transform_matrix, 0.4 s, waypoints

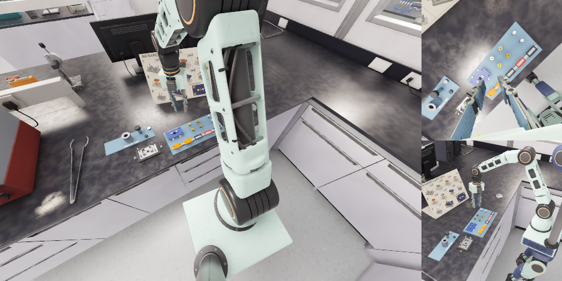R 522 56 1047, -1 0 -100, -44 -90 1, 34. Base. Camera -14 109 1529, 52 -20 -83, -37 -93 0
matrix: 0.899 -0.438 -0.011 0.522 -0.438 -0.899 -0.001 0.056 -0.009 0.006 -1.000 1.047; gripper: 0.034
base: 0.000 0.000 0.000

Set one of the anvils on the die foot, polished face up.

matrix: 0.782 -0.624 -0.008 0.577 -0.624 -0.782 0.003 0.190 -0.008 0.002 -1.000 1.022
